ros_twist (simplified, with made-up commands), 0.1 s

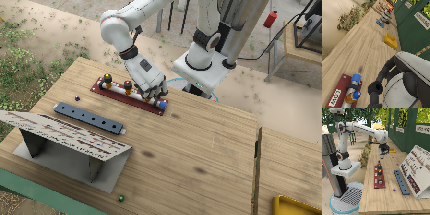R 570 37 133, 3 1 -100, -16 99 0, 16, tips 24 40 154, 25 90 156, 9 64 89, -14 60 80, -31 59 73. Camera 946 340 767, -47 -29 -83, -64 76 9

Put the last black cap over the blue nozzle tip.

twist: {linear: {x: -0.067, y: -0.065, z: -0.008}, angular: {x: 0.02, y: -0.03, z: 0.48}}
gripper: {position: 0.000}
thumb: {thumb_x: 0.000, thumb_y: 0.000, thumb_z: 0.000}
index: {index_x: 0.000, index_y: 0.000, index_z: 0.000}
middle: {middle_x: 0.000, middle_y: 0.000, middle_z: 0.000}
ring: {ring_x: 0.000, ring_y: 0.000, ring_z: 0.000}
little: {little_x: 0.000, little_y: 0.000, little_z: 0.000}
